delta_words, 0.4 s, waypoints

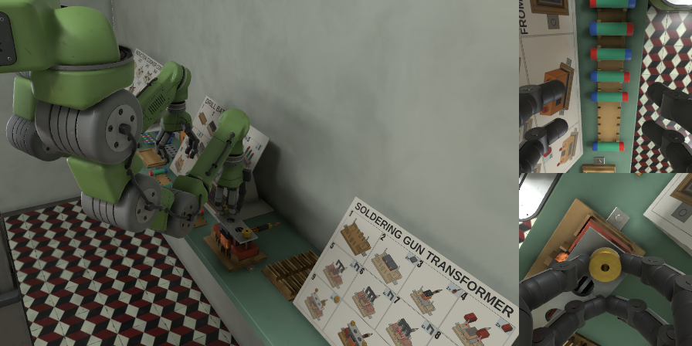R -41 682 1066, 0 100 0, 33 0 94, 19, tips 18 -17 146, 18 18 147, -18 5 142, -18 -5 142. L -225 633 1294, 0 100 0, -86 0 -52, 66, tips 18 41 146, 18 -41 146, -18 -41 146, -18 41 147. Base. Camera 787, 3 47 88, 100 -6 0

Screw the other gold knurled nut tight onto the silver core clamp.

R left 8 near 10 cw 43 close 14t500506498i500492497m500496498r500504498 L right 0 tipaway 0 open 1t500500500i500499500m500500500r500500500 B500500500
